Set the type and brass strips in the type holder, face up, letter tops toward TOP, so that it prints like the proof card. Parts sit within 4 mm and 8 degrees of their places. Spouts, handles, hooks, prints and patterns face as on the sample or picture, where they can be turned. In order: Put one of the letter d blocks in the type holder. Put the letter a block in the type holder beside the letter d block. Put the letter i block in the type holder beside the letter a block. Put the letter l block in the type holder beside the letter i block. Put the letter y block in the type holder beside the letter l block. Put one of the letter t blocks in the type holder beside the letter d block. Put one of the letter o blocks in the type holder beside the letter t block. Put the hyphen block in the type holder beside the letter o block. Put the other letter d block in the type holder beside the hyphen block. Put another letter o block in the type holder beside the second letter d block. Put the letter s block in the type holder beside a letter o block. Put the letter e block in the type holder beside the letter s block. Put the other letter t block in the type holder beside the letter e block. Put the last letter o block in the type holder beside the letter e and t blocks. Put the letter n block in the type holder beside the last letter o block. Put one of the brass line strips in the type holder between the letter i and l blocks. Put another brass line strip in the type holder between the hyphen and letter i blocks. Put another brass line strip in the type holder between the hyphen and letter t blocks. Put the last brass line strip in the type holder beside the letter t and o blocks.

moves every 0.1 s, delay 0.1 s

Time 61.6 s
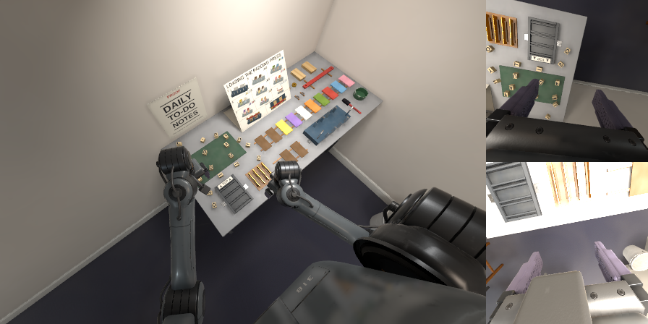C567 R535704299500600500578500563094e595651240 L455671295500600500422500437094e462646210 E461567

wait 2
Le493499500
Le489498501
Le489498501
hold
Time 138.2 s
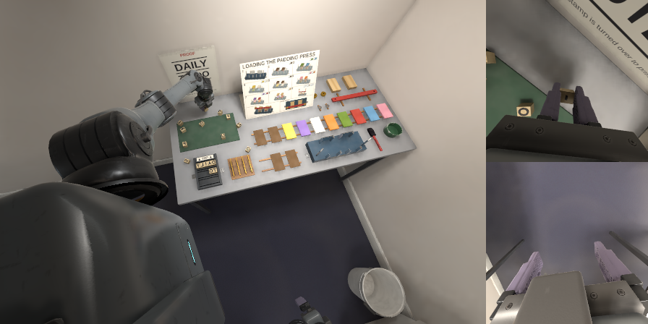C568 R553704181500600500541500409094e480650138 L444728420480596521573500568025e430627340 E566569

L500497500
L500494499
L500495495500499500500
L500497488500496500500
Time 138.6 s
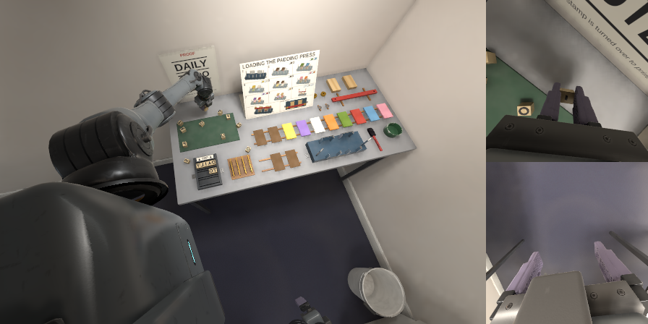C568 R553703181500600500541500409094e480650138 L444726420480596522573500568025e429626340 E566569

L502500475500492500500
L503501461499488500500
L504501448499484500500
L504501440500482500500e481526458
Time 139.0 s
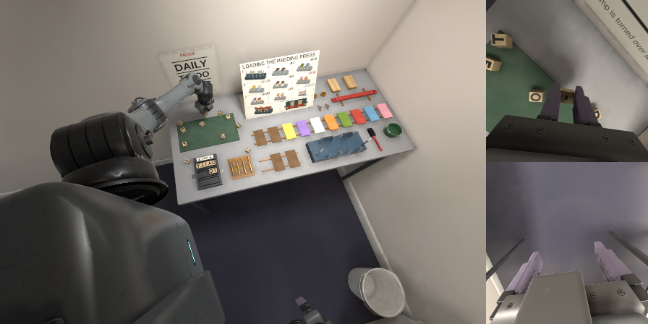C568 R553704181500600500540500409094e480650138 L444726409478596519565500576025e422630333 E566569

L504501436500481500500
L504501436499480500500
L504500437499480501500
L505501437500480501500
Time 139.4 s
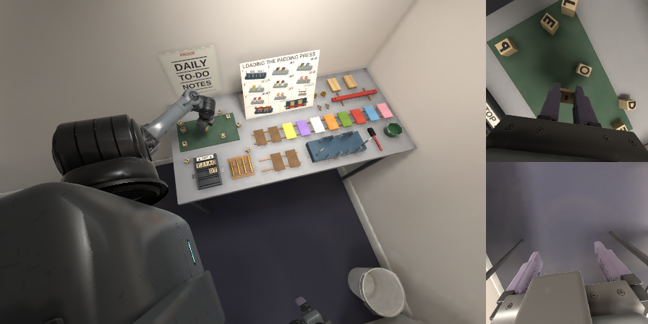C568 R553703181500600500540500409094e481650138 L446725382474596512541499591025e415642313 E566569

L506502436500480500500
L505502435499480500500
L506502435499480500500
L507503436499480501500
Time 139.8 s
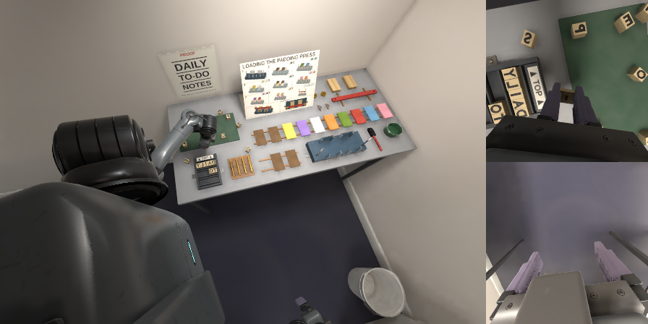C568 R553703181500600500540500409094e480650138 L448725354471596504512499599025e420651287 E566569

L506502441499482501500
L505501449500484500500
L503501463500488500500
L502501477499493500500
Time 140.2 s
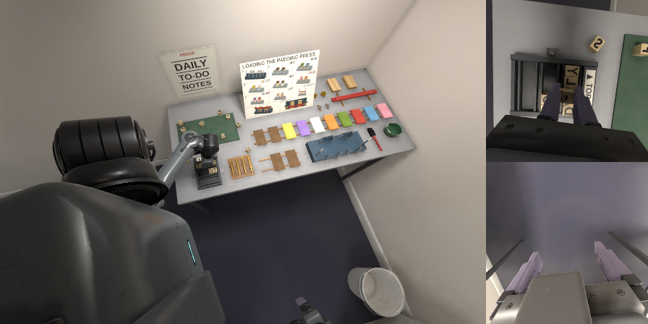C568 R553703181500600500540500409094e480650138 L450726328471595496484499599025e421651265 E566569

L502500489
L501500497500499500500
hold
hold
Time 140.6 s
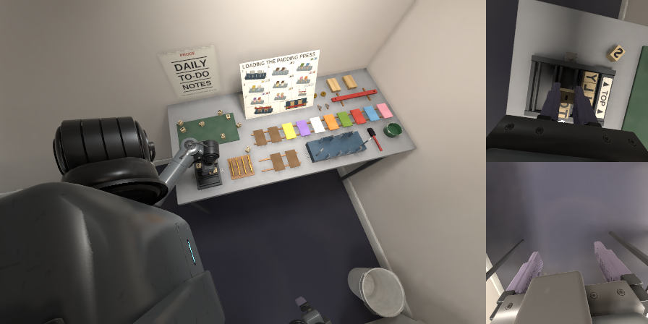C568 R553703181500600500541500409094e480650138 L450726322471595493477500597025e421650261 E566569

L501506500
L501511499500501499500
L499512501
L500511501
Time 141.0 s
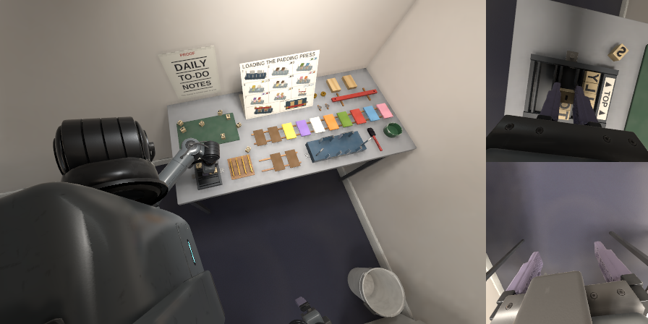C568 R553703181500600500540500409094e480650138 L451729322471596494478500597025e418650263 E566569

R500500500 L502509500
L501508500
L500505500
L500503500
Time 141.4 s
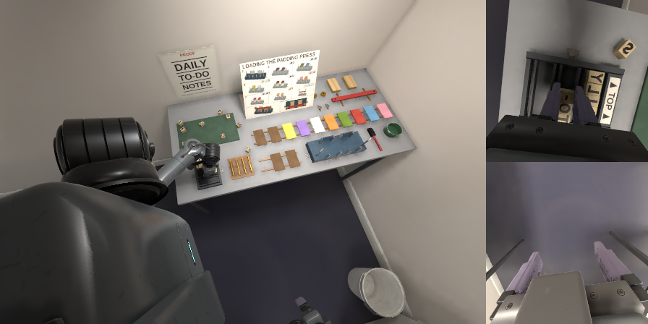C568 R553703181500600500541500409094e480650138 L451733322471596494478500597025e415649268 E566569

hold
hold
L500501500500500500510
L500501500500500500507
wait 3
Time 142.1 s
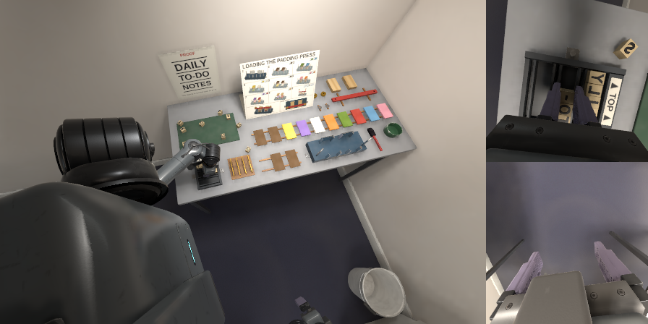C568 R553703181500600500541500409094e480650138 L451734322471596494478500598025e414649269 E566569

L500500500
L500499501
L501491501
L501484501500500500514
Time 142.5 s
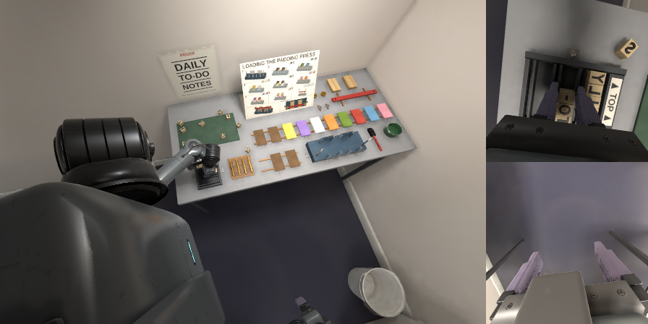C568 R553703181500600500540500409094e480650138 L451734322471596494478500598032e414649269 E566569

L501484505
L502487513499502499500
L504492526498504497500
L507497537498506496500
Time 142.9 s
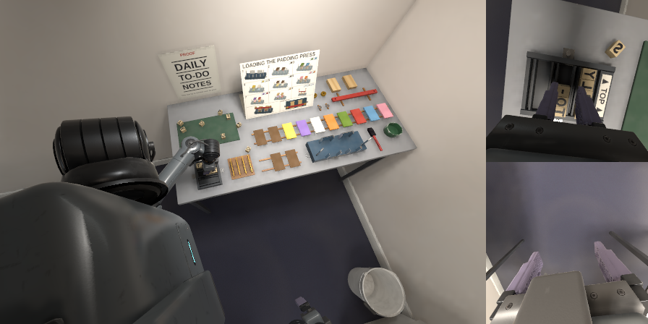C568 R553703181500600500541500409094e480650138 L451727325472596493479501598039e422651263 E566569

L508498547498507495500
L508497553497508494500
L510495554497508494500
L510493554497508495500
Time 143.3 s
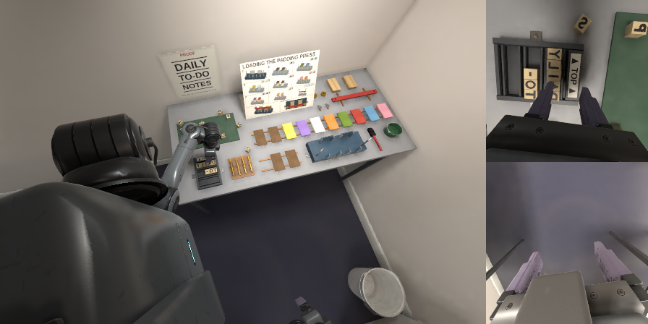C568 R553703181500600500541500409094e480650138 L455726344479597491489506599046e435655276 E566569

L509489554497508495500
L509485555497509494500
L509481554496509495500
L508477553496508495500
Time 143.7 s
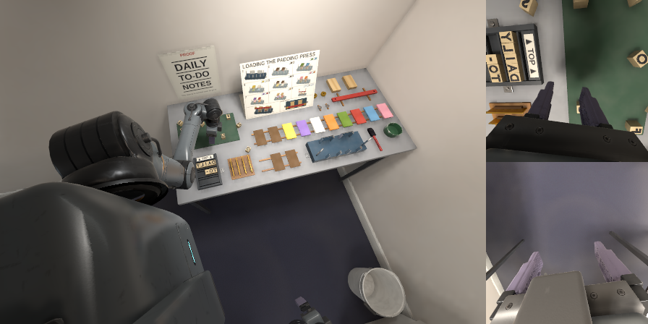C568 R553703181500600500541500409094e480650138 L459722368487598488503512599046e446653298 E566569

L509471554496508495500
L509465554496508495500
L509457554496508495500
L508452552496508496500
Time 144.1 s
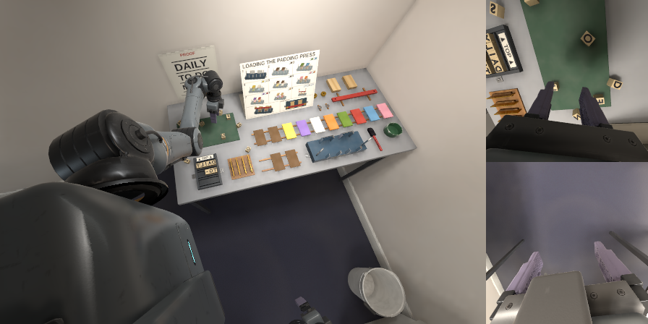C568 R553703181500600500541500409094e480650138 L463709392493598483517518597046e452643323 E566569

L508451548496508496500
L507453541496507497500
L504465528497504498500
L502478516498502498500
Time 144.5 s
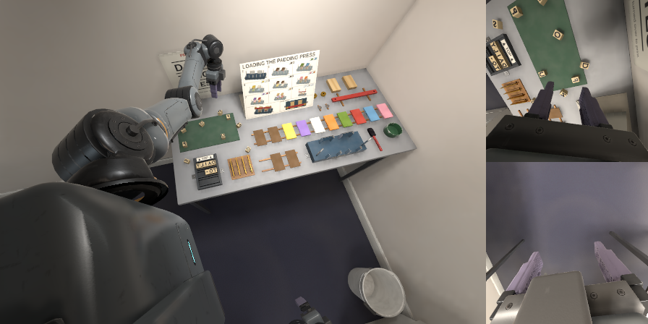C568 R553703181500600500541500409094e480650138 L467688413496597477529524593046e453621346 E566569

L502491506
L501498502
hold
hold
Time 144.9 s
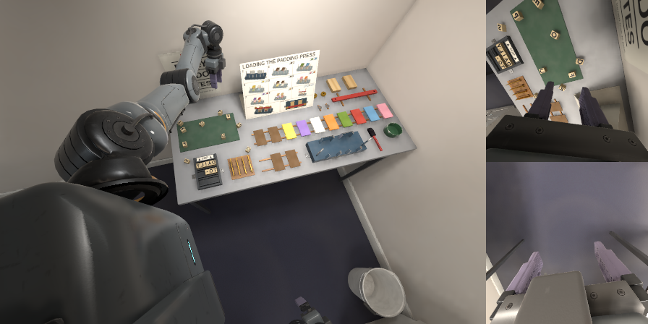C568 R553703181500600500540500409094e480650138 L468682418497597475532525592046e452615350 E566569

hold
hold
R500503500e500503500 L500503500e500502501
R500508500e500509500 L500508500e500507501
R500514500e500514500 L500514500e500514500
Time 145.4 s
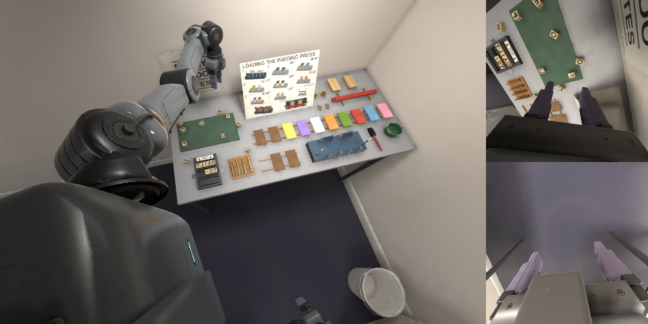C568 R553704181500600500541500409094e480650138 L468682418497597475531525592046e452614350 E566569

R500519500e499518501 L500519500e500518500
R500523500e498521504 L500524500e499520500
R499525500e497521504 L500524500e499520500
R500522500e499520502 L500521500e499520500
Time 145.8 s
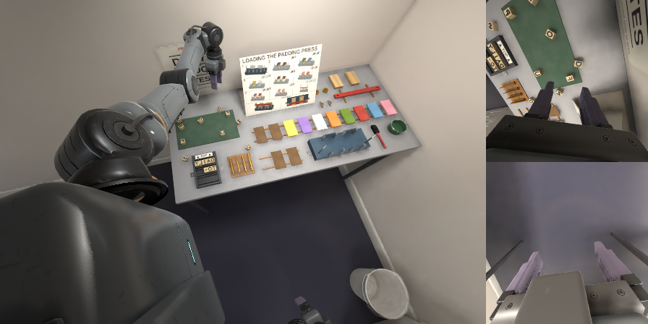C568 R553705181500600500541500409094e480649139 L468683418497597475531525592046e452613350 E566569

R500519500e500520500 L500519500e500519500
R501519500e500520499 L500520500e500520500
R500520499e500520500 L500521500e500520500
R500519500e500520499 L500519500e500520500
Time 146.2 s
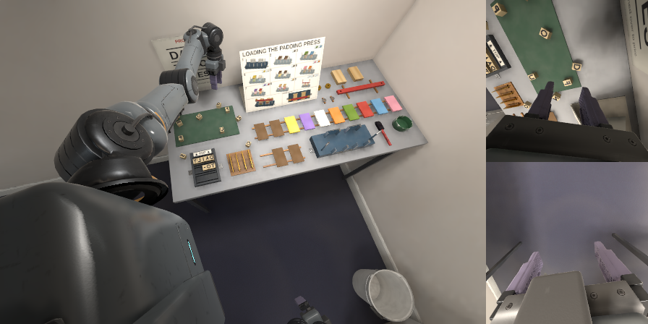C568 R553705181500600500540500409094e479649140 L468684418497597475531525592046e452613351 E566569

R500521500e500520501 L500520500e500520500
R500520500e500520500 L500520500e500520500
R500519500e500520499 L500520500e500520500
R500519500e501520499 L500519500e500520500
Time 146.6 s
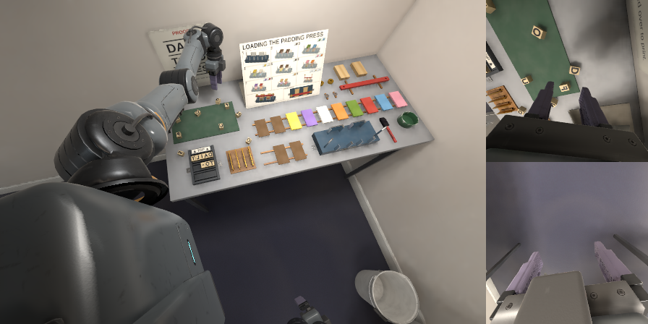C568 R553705181500600500540500409094e479649140 L468684418497597475532525592046e452613350 E566569

R500519500e501520499 L500519500e500520500
R500520500e500520499 L500519500e500520500
R500521500e500521500 L501520500e500520500
R500520500e500520500 L500520500e500521500
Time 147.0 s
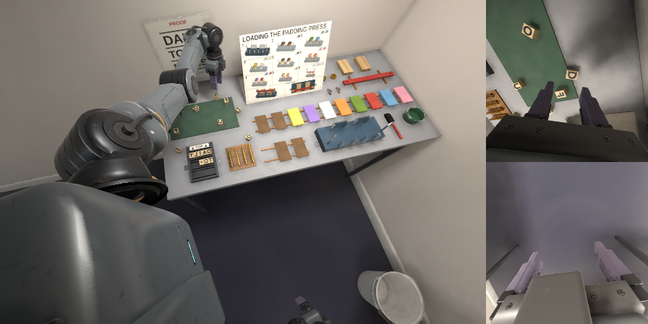C568 R553705181500600500541500409094e479649140 L468683418497597475532525592046e452613351 E566569

R500519500e501520499 L500519500e500520500
R500516500e503519495 L500516500e501520500
R500510500e503515494 L500510501e502516500
R500504500 L500505500e501508500
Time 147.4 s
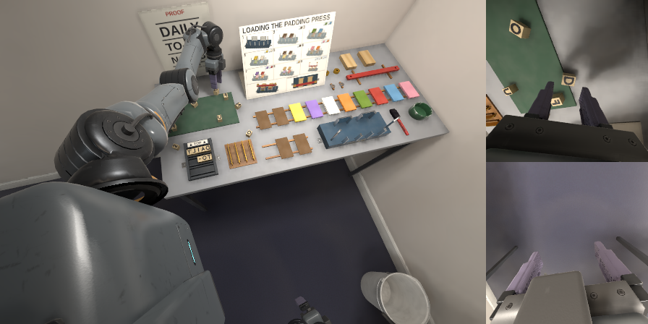C568 R553704181500600500541500409094e480649139 L468682418497597475531525592046e452613351 E566569

hold
hold
hold
hold
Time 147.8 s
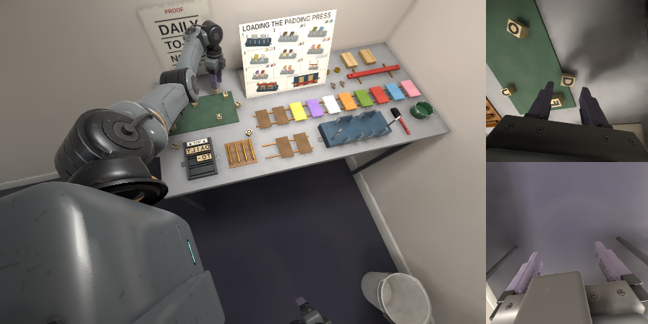C568 R553703181500600500540500409094e480650138 L468682418497597475532525592046e452614351 E566569

L500508498501499501490
L499514497501498501500
L499516496500498501500
L499513497
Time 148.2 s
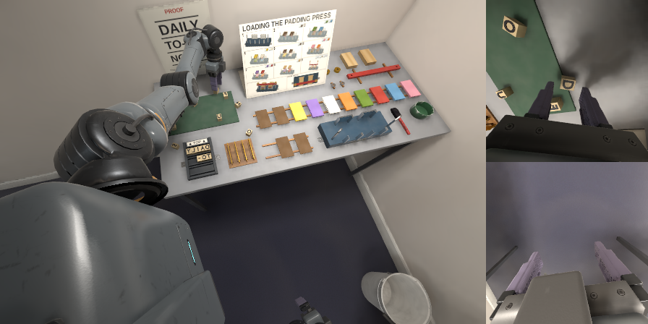C568 R553703181500600500540500409094e480650138 L467686417497597476530524592046e452616350 E566569

L499509498
L500505499
hold
L500501500
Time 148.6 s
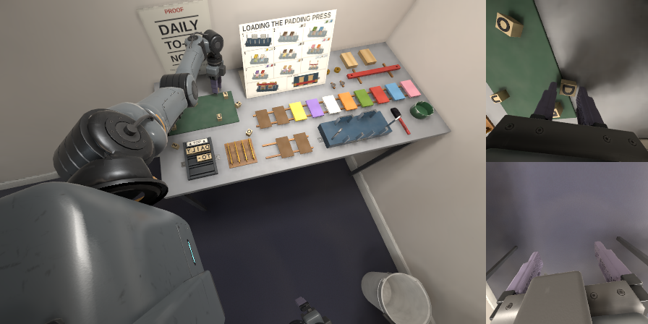C568 R553703181500600500540500409094e480650138 L467689416496597475529525593036e451617349 E566569

L500500500501500500478
L500500500
hold
hold
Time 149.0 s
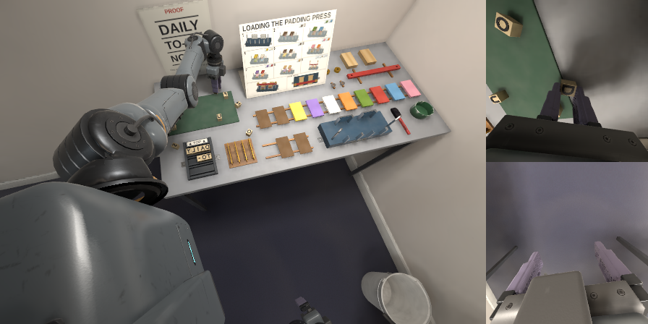C568 R553703181500600500540500409094e480650138 L467689416496597476529524593025e451617349 E566569

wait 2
R500499500 L500499500
R500495500e500494500 L500495500e500494501
R500489500e500488501 L500490500e500487500
R501484500e499483502 L500484500e500482500
R500480500e500481500 L500480500e500480500
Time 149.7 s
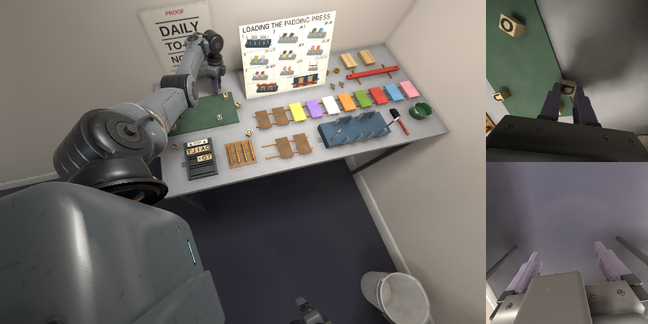C568 R553703181500600500541500409094e480650138 L467689416496597476529524593025e451617349 E566569

R500476500e502479496 L500475500e501480500
R500475500e503479495 L500474500e501480500
R500478500e501480498 L500478500e501481500
R500482500e499481501 L500482500e500481500
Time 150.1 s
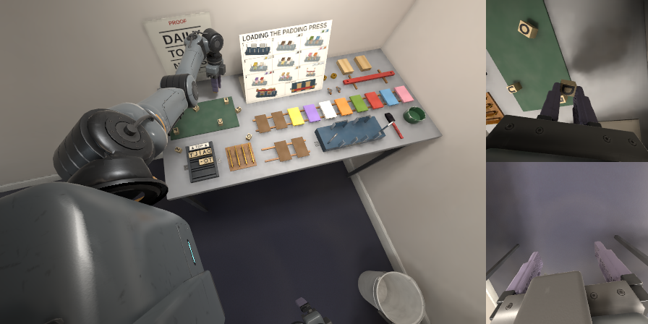C568 R553702181500600500541500409094e481650137 L467687416496597476529524593025e451617349 E566569

R500482500e500481501 L500482500e500481500
R500482500e500481501 L500482500e500481500
R500480500e500480500 L500480500e500480500
R500479500e500479499 L500479500e500480500
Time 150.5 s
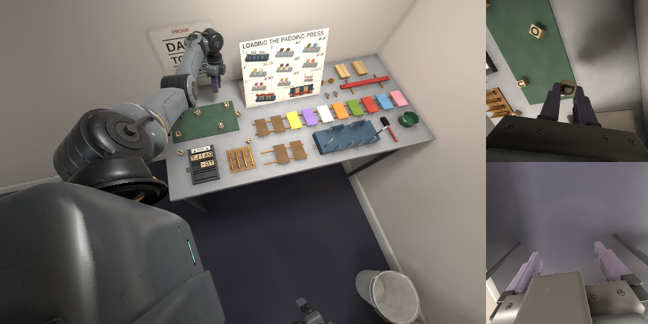C568 R553702181500600500541500409094e481650137 L467688416496597476529524593025e451617349 E566569

R500481500e499480501 L500480500e500480500
R500481500e499480501 L500481500e500480500
R499480500e500480500 L500480500e500480500
R500480500e500480500 L500480500e500480500
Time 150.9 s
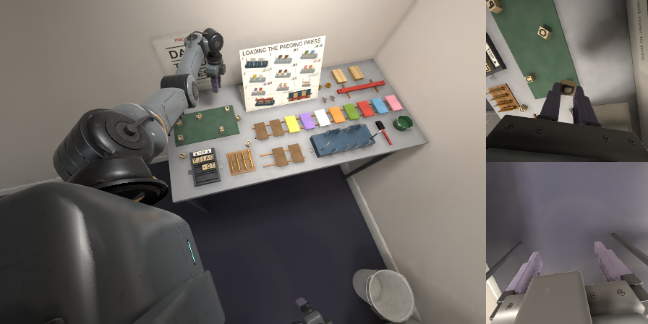C568 R553702181500600500540500409094e481650137 L467688416496597476529524593025e451617349 E566569

R500481500e500480501 L500481500e500480500
R500480500e500480501 L500481500e500479500
R500479500e500479500 L500480500e500479500
R500479500e500479500 L500479500e500479500
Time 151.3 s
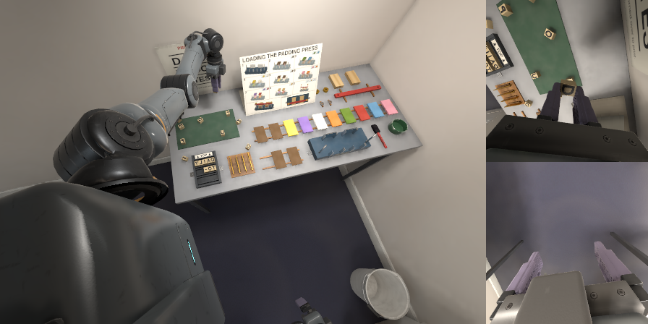C568 R553702181500600500541500409094e481650137 L467688416496597476529524593025e451617349 E566569

R500481500e499480501 L500480499e500479500
R500484500e498481504 L500484499e499480500
R500489500e497484505 L500489500e499483500
R500494500e498492503 L500494500e499490500
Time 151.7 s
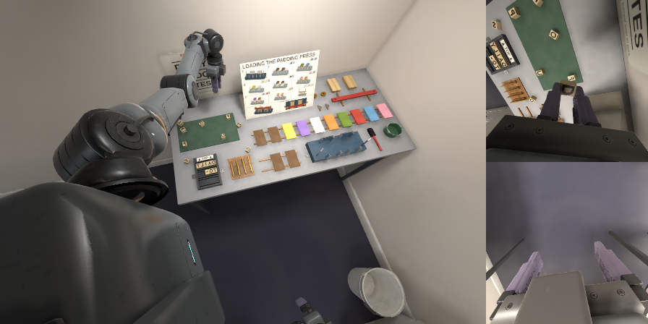C568 R553702181500600500540500409094e481650137 L467688416496597476529524593025e451617349 E566569

Le500498500
hold
hold
hold
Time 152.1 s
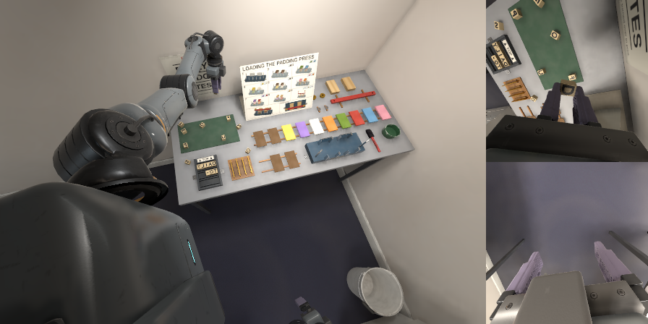C568 R553703181500600500540500409094e480650139 L467690416496597476529524593025e451617349 E566569

L498507495500504500500
L496516487501510500500
L493529474502520500500
L490539464503529500500
